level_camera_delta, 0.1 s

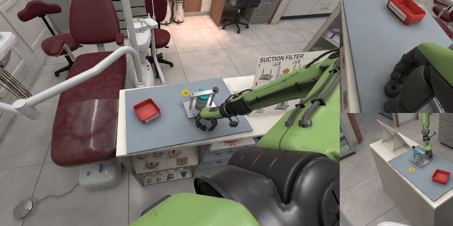R 170 633 374, -3 99 -12, -88 3 48, 39, tips 15 19 124, 24 74 125, 6 73 124, -10 40 64. Base. Camera 660, 0 81 59, 100 0 0

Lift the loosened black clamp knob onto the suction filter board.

R500500500500500500504t500500500i500500500m501508503r500500501 B500500500
